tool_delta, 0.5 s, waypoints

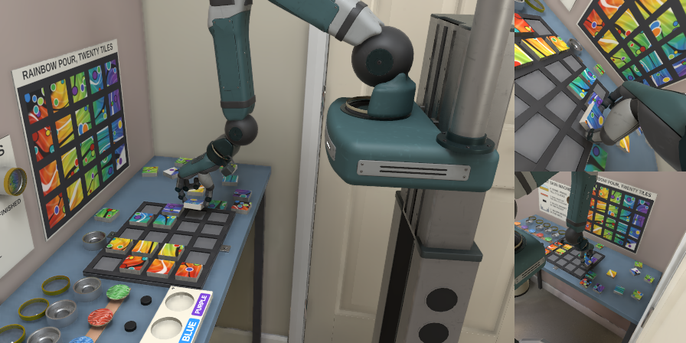R -146 541 1009, -1 99 11, -98 -4 21, 25, tips 15 19 124, 15 74 125, 6 44 63. Base. Camera 593, 1 41 91, 100 -2 0

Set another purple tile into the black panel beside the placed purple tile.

R502500509498498497485t501512498i501489498m500500500 B500500500
